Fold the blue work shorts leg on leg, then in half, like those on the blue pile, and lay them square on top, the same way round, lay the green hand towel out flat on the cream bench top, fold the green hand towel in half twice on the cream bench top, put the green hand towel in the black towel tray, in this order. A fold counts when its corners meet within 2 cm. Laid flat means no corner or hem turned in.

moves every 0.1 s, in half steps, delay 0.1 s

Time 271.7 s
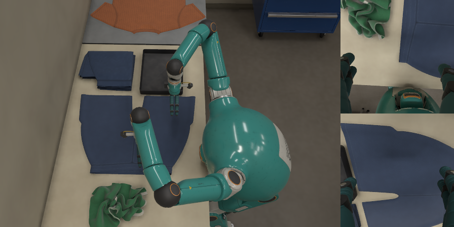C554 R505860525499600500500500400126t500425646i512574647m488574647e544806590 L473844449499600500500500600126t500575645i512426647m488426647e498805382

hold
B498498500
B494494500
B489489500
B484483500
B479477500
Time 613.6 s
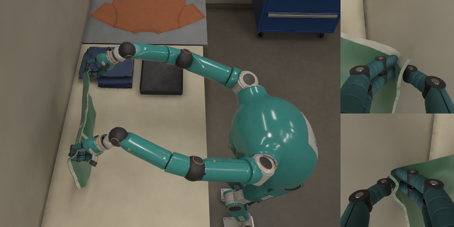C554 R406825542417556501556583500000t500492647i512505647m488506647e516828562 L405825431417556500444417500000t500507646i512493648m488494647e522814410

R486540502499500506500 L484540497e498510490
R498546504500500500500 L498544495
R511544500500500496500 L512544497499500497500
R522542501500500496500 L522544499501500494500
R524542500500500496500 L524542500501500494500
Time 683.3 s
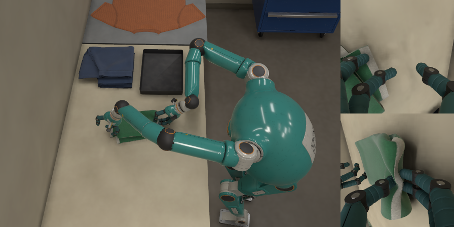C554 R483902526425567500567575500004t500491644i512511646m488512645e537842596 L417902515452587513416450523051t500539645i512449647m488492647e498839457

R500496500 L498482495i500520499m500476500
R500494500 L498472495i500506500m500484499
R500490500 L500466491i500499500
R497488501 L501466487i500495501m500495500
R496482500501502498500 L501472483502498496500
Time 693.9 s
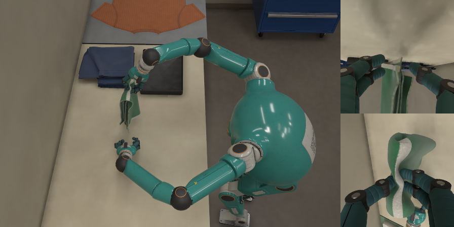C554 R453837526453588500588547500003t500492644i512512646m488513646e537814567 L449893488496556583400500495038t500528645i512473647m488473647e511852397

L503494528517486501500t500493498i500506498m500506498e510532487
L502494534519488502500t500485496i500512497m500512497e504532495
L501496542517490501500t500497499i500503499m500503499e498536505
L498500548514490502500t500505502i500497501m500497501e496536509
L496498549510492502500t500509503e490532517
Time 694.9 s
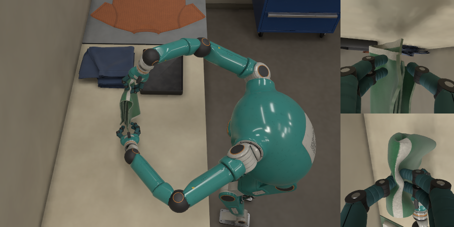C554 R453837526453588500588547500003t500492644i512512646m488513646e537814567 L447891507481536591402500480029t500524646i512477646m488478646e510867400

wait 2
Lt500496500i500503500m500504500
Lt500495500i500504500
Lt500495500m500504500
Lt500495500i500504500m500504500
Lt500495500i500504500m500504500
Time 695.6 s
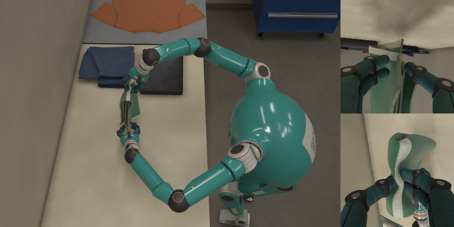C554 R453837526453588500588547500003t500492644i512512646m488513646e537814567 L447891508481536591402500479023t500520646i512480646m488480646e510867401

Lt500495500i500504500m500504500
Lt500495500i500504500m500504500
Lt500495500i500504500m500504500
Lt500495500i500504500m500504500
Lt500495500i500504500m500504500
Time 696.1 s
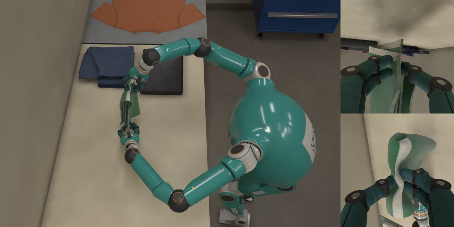C554 R453837526453588500588547500003t500492644i512512646m488513646e537814567 L447891508481536591402500479010t500513646i512485646m488486646e510867401

Lt500495500i500504500m500504500
Lt500495500i500504500m500505500
Lt500495500i500504500m500505500
Lt500494500i500505500m500505500
Lt500498499i500506500m500507499
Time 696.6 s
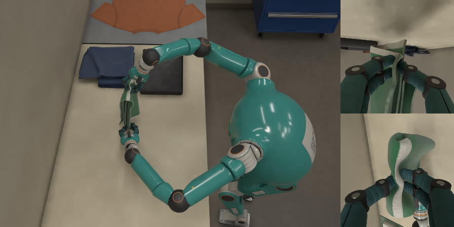C554 R453837526453588500588547500003t500492644i512512646m488513646e537814567 L447891508481536591402500479001t500507647i512489647m488490647e510867401

Li500507499m500508499
Li500508498m500509498
Li500508498m500508498
Li500508499
Lt500492497i500505498m500506497
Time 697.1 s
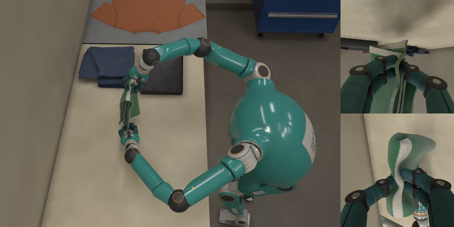C554 R453837526453588500588547500003t500492644i512512646m488513646e537814567 L447891508481536591402500479000t500510647i512493648m488494648e510867401

Lt500487494i500508495m500510495
Lt500481492i500512494m500513494
Lt500482492i500513494m500514494
hold
hold
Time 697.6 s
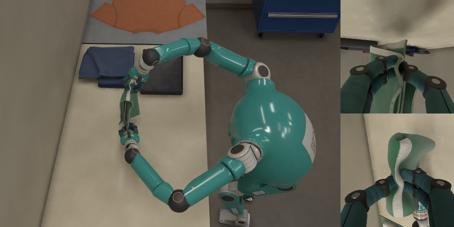C554 R453837526453588500588547500003t500492644i512512646m488513646e537814567 L447891508481536591402500479000t500508647i512494647m488494648e510867401

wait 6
R502504501 L501494494502498495500
R503510503 L500486489502496490500
R504516506499500502500 L501480483502494486500
R505520509 L502474477505490480500
R506526511499500502500 L502468472504488476500
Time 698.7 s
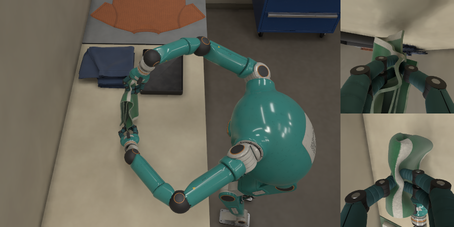C554 R454840527452588500588548500003t500492644i512512646m488513646e537815570 L447888505481536591403509476000t500508647i512494647m488494648e511865399

R507530510 L502464470506488472500
R508530510500500504500 L504464471506488472500
R508530510 L504464471504486471500
R509530509499500502500 L505462474504486471500e515458482
R507530508498500504500 L506462476507486470500i500511495
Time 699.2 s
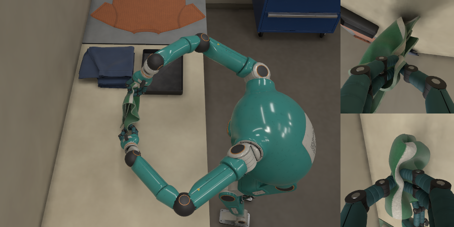C554 R456848530450586500586550499003t500492644i512512646m488513646e537818579 L448878497479537591413535465000t500508647i512495647m488494648e515857393

R507530508500500504500 L505464478507486470500
R508532506 L506466481504488471500
R508530506501500503500 L506462483506488472500
R511528505500498504500 L505464485507486470500
R509528504500498504500 L507464485507486470500
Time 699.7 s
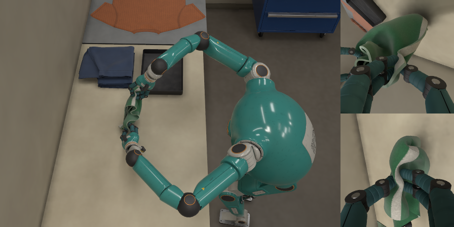C554 R458856532446584500584554500003t500492644i512512646m488513646e538821586 L450868491477537590432560458000t500508647i512495647m488494648e518849389

R508530506498500504500 L508464486506488472500
R509528504498500504500 L508464486508488473500
R511528505500500504500 L508464488509486471500t500484492
R509528504500500504500 L508464488507486470500
R510528502500500504500 L509464491506488472500
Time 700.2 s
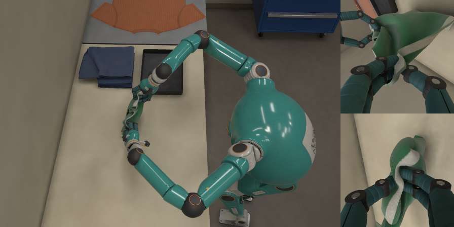C554 R461864533443582500582557500003t500491644i512512646m488513646e539824591 L452858488476537590457579456000t500508647i512495647m488494648e522843387

R510528502500500504500 L509466491506486472500
R510528502500500504500e506502511 L509466491506486472500
R510524502e505502509 L510468493507488475500
R509520504501500503500 L509472495507490479500e510480498
R505518502 L505478498505492485500e507482499
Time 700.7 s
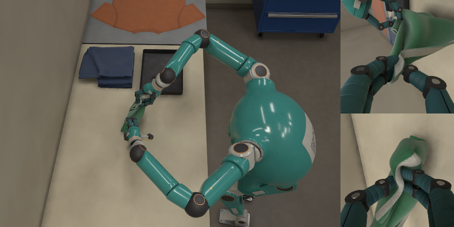C554 R463871533440580500580560500003t500491645i512512646m488512646e540826595 L455849486475537589484589458000t500508647i512495647m488494648e525838385

R504514502 L503484499502494490500e503494499
R503508503500500500500 L500492496502496495500
hold
hold
hold
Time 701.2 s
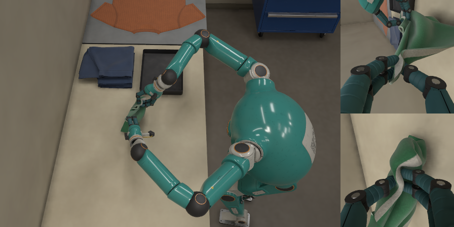C554 R464873533439579499579561500004t500491645i512512646m488512646e540827596 L456847486475537589493591460000t500508647i512495647m488494648e526836385

L497496497
hold
hold
hold
hold
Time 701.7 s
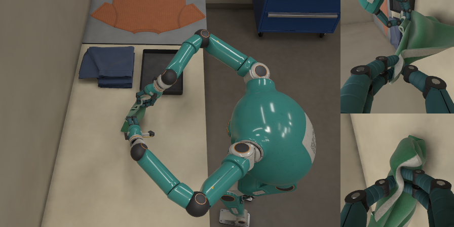C554 R464873533439579499579561500004t500491645i512512646m488512646e540827596 L456847486475537589493591460000t500508647i512495647m488494648e526836385

R503504503502502501500t500512494i500489496m500492497 L498490495502496496500
R506506507t500499498i500500498m500502499 L499482493501494492500
R509506509504502502500t500482501i500514500m500516501 L500478491502494490500
R508506510503500503500t500476501i500520500m500521501 L500480491503494488500
R507502508t500476500i500521500m500522501 L501482492503494488500
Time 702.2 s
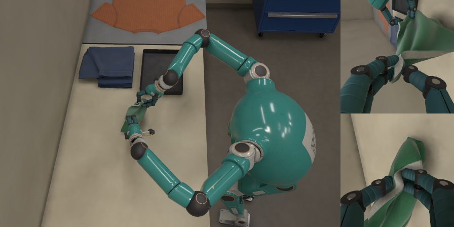C554 R465874534437578501578563500018t500482645i512518646m488518646e541827597 L456843485475538589501592461000t500508647i512495647m488494648e526836385

R507500503501500503500t500487500i500512500m500512500 L502486495502494490500
Rt500496500i500504500m500504500 L501492498502496495500
R502500501
hold
hold
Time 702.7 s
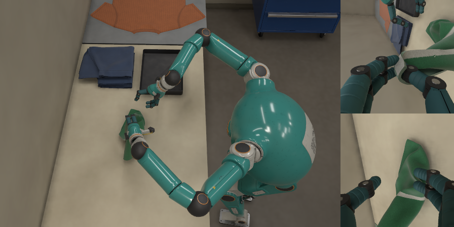C554 R466874535436577501577564500051t500465645i512533647m488533646e542827599 L456841484474537589508593463000t500508647i512495647m488494648e527835384

hold
hold
hold
hold
hold
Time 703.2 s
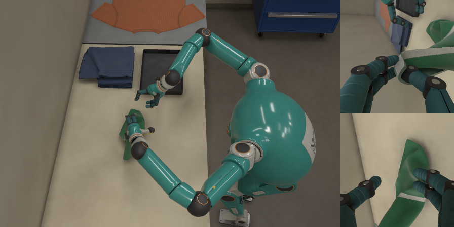C554 R466874535436577501577564500050t500466646i512533647m488533646e542827599 L456841484474537589507593463000t500508647i512495647m488494648e527835384

R504498502499502502500 L501494498502498496500
R507496503497504501500 L503488499502496490500
R511492505495504502500 L503482497504494486500
R515490505494506504500 L505478498507494484500
R517490506493508506500 L506470496509492480500
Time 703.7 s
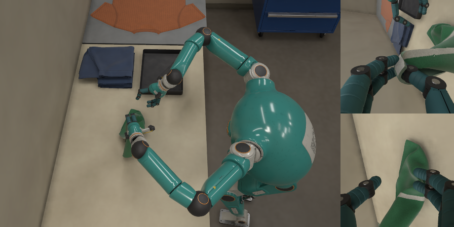C554 R468873536435576501576565496050t500466646i512533647m488533646e543827600 L457838484474537589516593466000t500508647i512495647m488494648e527834384

R519488506491508505500 L507466494508490477500
R521488507491508505500 L507464494508490477500
R522488505491510505500 L504464495511490476500
R520486505491510505500 L504464495511488476500
R518486504491508505500 L506464496509488475500
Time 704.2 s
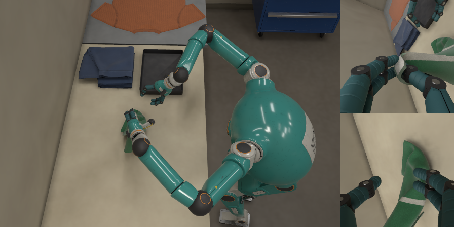C554 R474869538431573500572568484050t500466646i512533647m488533646e546826604 L459828482474534590538589477000t500508647i512495647m488494648e528832384

R518488504491508505500 L508464497509490475500
R519488502491510505500 L508462497511490476500
R517488501491510505500 L506462496511490476500
R516486503491508505500 L507462494509490475500
R516488503491508505500 L506460496508490477500
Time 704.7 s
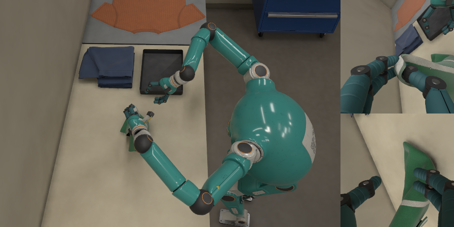C554 R479866538428569500566570472050t500466646i512533647m488533646e549826607 L461818481473532591560579490000t500508647i512495647m488494648e529830384

R515488500491510505500 L507460499508490477500
R514488498489510506500e507492503 L506458496511490476500e503484503
R513488499486510507500 L506458496511490476500
R515488500484512506500 L508458497511490476500
R514490498483512508500 L507460499511492476500
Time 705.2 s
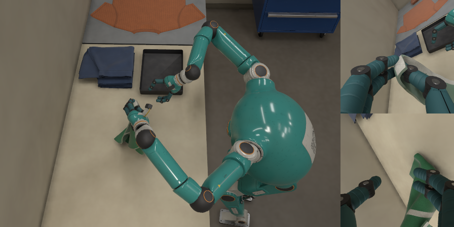C554 R483862538424565500559569459050t500466646i512533647m488533646e551824609 L463807480471530591577564503000t500508646i512495647m488494648e529827386

R512490497483512508500 L506458496513492477500
R512490497483512508500 L506458496513492477500
R513488495485512509500 L506456496511490476500
R513490495485510509500 L507454499511490476500
R513490495483510508500 L507454499511492476500
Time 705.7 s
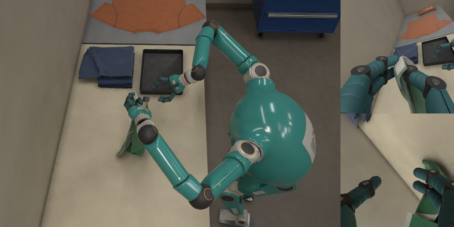C554 R486859537419559499548566442050t500466646i512533647m488533646e552825610 L465795479470526592588544516000t500508646i512495647m488494648e528824387

R511488494483512508500e501496498 L507454499511492476500
R510490493484512506500 L506454496513492477500e500482509
R510490492484512506500 L506454496513490477500
R510490492483512508500 L508452497512490474500
R510492492485510509500 L507454499511492476500
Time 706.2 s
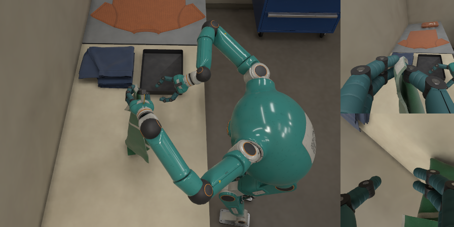C554 R489856535415553499537558427050t500466646i512533647m488533646e552825610 L467782479469523592594520527000t500508646i512495647m488494648e528820390

R508490493486510507500 L507458499511492481500
R506492492489508506500 L505464498508494482500
R505494494491506505500 L503472497507496485500
R504496495494504504500 L502482501504496491500
L502490501e496502505
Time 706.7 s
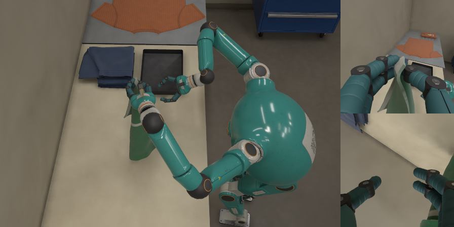C554 R491854534412547500527551419050t500466646i512533647m488533646e550826608 L468772478467521592594501533000t500508646i512495647m488494648e526816394

hold
R498500499500500500500
L500498500
hold
hold
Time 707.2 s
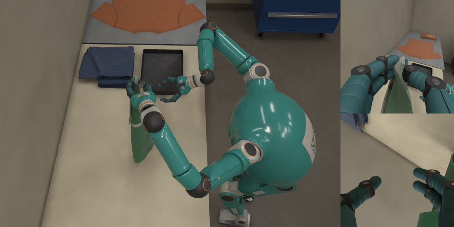C554 R491854533412547500527551418050t500466646i512533647m488533646e549826608 L468771478467521592594500534000t500508646i512495647m488494648e526816395

hold
hold
hold
hold
hold
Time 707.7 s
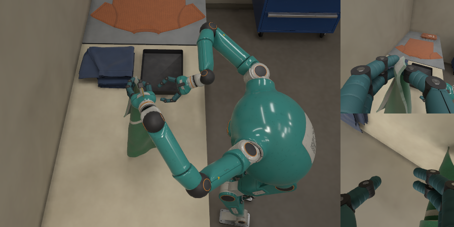C554 R491854533412547500527551418050t500466646i512533647m488533646e549826608 L468771478467521592594500534000t500508646i512495647m488494648e526816395

hold
hold
hold
hold
hold
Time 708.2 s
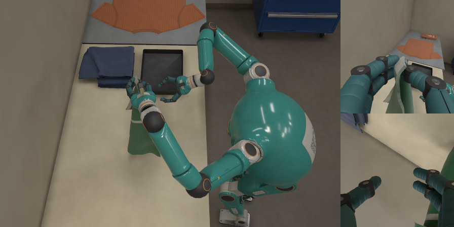C554 R491854533412547500527551418050t500466646i512533647m488533646e549826608 L468771478467521592594500534000t500508646i512495647m488494648e526816395

hold
hold
hold
hold
hold
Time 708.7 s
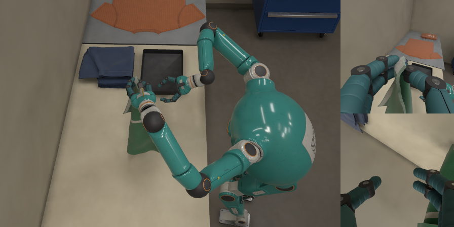C554 R491854533412547500527551418050t500466646i512533647m488533646e549826608 L468771478467521592594500534000t500508646i512495647m488494648e526816395

hold
hold
hold
hold
hold
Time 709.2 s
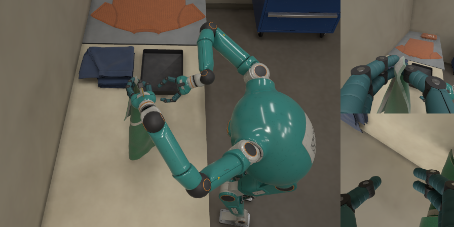C554 R491854533412547500527551418050t500466646i512533647m488533646e549826608 L468771478467521592594500534000t500508646i512495647m488494648e526816395

hold
hold
hold
hold
hold
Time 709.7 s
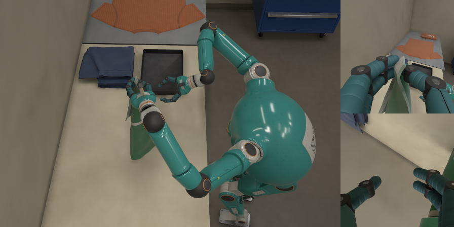C554 R491854533412547500527551418050t500466646i512533647m488533646e549826608 L468771478467521592594500534000t500508646i512495647m488494648e526816395

hold
hold
hold
hold
hold
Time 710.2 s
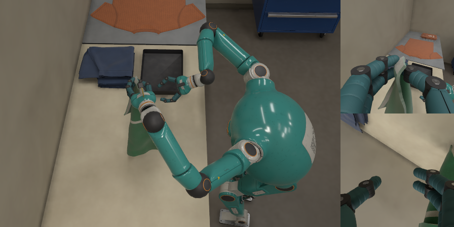C554 R491854533412547500527551418050t500466646i512533647m488533646e549826608 L468771478467521592594500534000t500508646i512495647m488494648e526816395

hold
hold
hold
hold
hold
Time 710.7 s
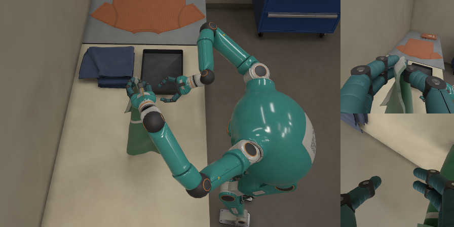C554 R491854533412547500527551418050t500466646i512533647m488533646e549826608 L468771478467521592594500534000t500508646i512495647m488494648e526816395

hold
hold
hold
hold
hold
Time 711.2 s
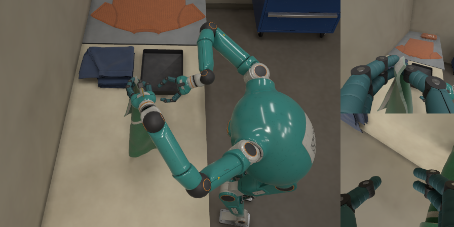C554 R491854533412547500527551418050t500466646i512533647m488533646e549826608 L468771478467521592594500534000t500508646i512495647m488494648e526816395

hold
hold
hold
hold
hold
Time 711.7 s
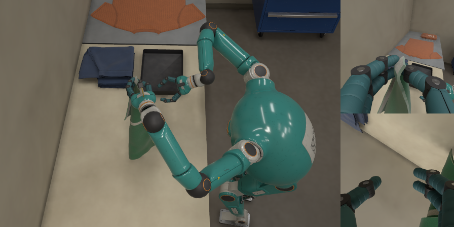C554 R491854533412547500527551418050t500466646i512533647m488533646e549826608 L468771478467521592594500534000t500508646i512495647m488494648e526816395

hold
hold
hold
hold
hold
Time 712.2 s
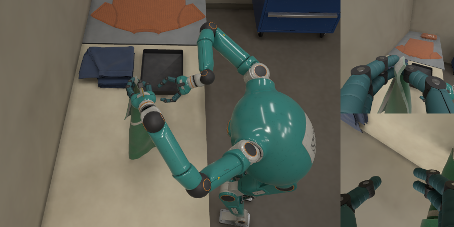C554 R491854533412547500527551418050t500466646i512533647m488533646e549826608 L468771478467521592594500534000t500508646i512495647m488494648e526816395

hold
hold
hold
hold
hold
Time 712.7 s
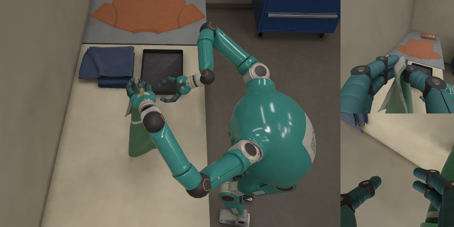C554 R491854533412547500527551418050t500466646i512533647m488533646e549826608 L468771478467521592594500534000t500508646i512495647m488494648e526816395

hold
hold
hold
hold
hold
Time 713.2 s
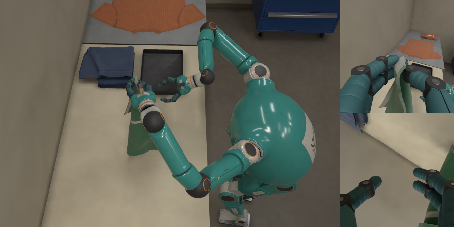C554 R491854533412547500527551418050t500466646i512533647m488533646e549826608 L468771478467521592594500534000t500508646i512495647m488494648e526816395

hold
hold
hold
hold
hold
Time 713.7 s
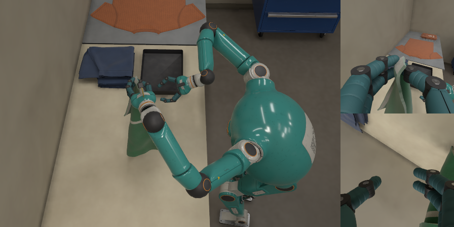C554 R491854533412547500527551418050t500466646i512533647m488533646e549826608 L468771478467521592594500534000t500508646i512495647m488494648e526816395

hold
hold
hold
hold
hold
